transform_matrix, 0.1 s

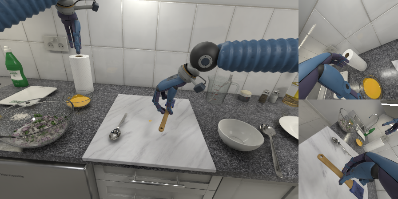R 535 -311 104, 5 -10 -99, 66 75 -4, 15, tips 14 26 144, 24 54 142, 7 56 142, -9 35 58. L 862 -28 284, 0 0 -100, -100 0 0, 116, tips 15 27 139, 23 -111 142, 6 -111 142, -10 -112 137. Camera 144 -42 400, 79 -38 -47, -41 -91 6
right matrix: -0.747 0.664 0.047 0.535 0.658 0.747 -0.097 -0.311 -0.099 -0.041 -0.994 0.104; gripper: 0.015; thumb: 0.014 0.026 0.144; index: 0.024 0.054 0.142; middle: 0.007 0.056 0.142; ring: -0.009 0.035 0.058
left matrix: 0.000 -1.000 -0.003 0.862 -1.000 0.000 0.002 -0.028 -0.002 0.003 -1.000 0.284; gripper: 0.116; thumb: 0.015 0.027 0.139; index: 0.023 -0.111 0.142; middle: 0.006 -0.111 0.142; ring: -0.010 -0.112 0.137

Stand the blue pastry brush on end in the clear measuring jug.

right matrix: -0.619 0.784 0.047 0.537 0.775 0.619 -0.123 -0.318 -0.125 -0.040 -0.991 0.113; gripper: 0.000; thumb: 0.015 0.038 0.144; index: 0.023 0.050 0.140; middle: 0.006 0.051 0.140
